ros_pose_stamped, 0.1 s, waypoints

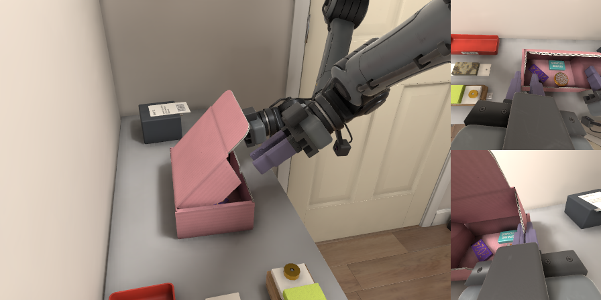R 461 -233 94, 98 -3 -19, -2 -100 2, 6. L 409 -19 158, 80 -4 -60, -13 -99 -10, 22. Camera 581 469 497, -18 -83 -52, -98 21 0
right_pose: {position: {x: 0.4608, y: -0.2330, z: 0.0943}, orientation: {x: 0.772, y: -0.002, z: 0.635, w: 0.015}}
right_gripper: {position: 0.0061}
left_pose: {position: {x: 0.4086, y: -0.0194, z: 0.1582}, orientation: {x: -0.890, y: 0.082, z: -0.448, w: 0.016}}
left_gripper: {position: 0.0221}

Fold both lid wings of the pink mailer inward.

right_pose: {position: {x: 0.4610, y: -0.2331, z: 0.0932}, orientation: {x: 0.773, y: -0.002, z: 0.634, w: 0.016}}
right_gripper: {position: 0.0003}
left_pose: {position: {x: 0.3929, y: -0.0216, z: 0.1799}, orientation: {x: -0.886, y: 0.130, z: -0.443, w: 0.047}}
